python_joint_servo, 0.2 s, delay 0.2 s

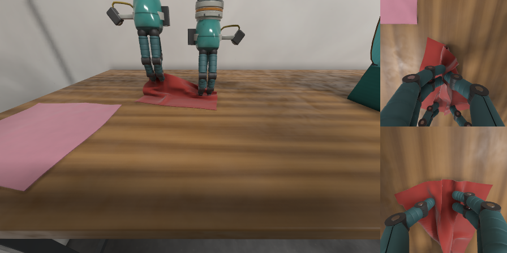R joints 100 37 -65 81 81 -94 -116, 547 -42 825, -2 0 -100, -100 0 2, 30, tips 0 -24 145, 12 23 146, -12 23 146. L joints 106 48 -72 90 -90 90 65, 538 85 861, -1 0 -100, 100 0 -1, 0, tips 0 8 146, 12 -5 147, -12 -5 147. Torso joints 398. Base. Head 0 35. Camera 186 0 941, 82 0 -57, 0 -100 0
right.servo_j([1.740, 0.644, -1.130, 1.413, 1.419, -1.639, -2.020])
right.gripper.move(0.030)
right.move_thumb(0.000, -0.024, 0.145)
right.move_index(0.012, 0.023, 0.146)
right.move_middle(-0.012, 0.023, 0.146)
left.servo_j([1.847, 0.834, -1.254, 1.567, -1.572, 1.571, 1.135])
left.gripper.move(0.000)
left.move_thumb(0.000, 0.008, 0.146)
left.move_index(0.012, -0.005, 0.147)
left.move_middle(-0.012, -0.005, 0.147)
torso.move(0.398)
base.move(0.000, 0.000, 0.000)
head.move(-0.002, 0.611)

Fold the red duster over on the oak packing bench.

right.servo_j([1.731, 0.641, -1.134, 1.411, 1.412, -1.630, -2.021])
right.gripper.move(0.031)
right.move_thumb(0.000, -0.025, 0.145)
left.servo_j([1.844, 0.832, -1.255, 1.567, -1.575, 1.568, 1.136])
left.move_thumb(0.000, -0.018, 0.131)
left.move_index(0.012, 0.016, 0.136)
left.move_middle(-0.012, 0.014, 0.137)
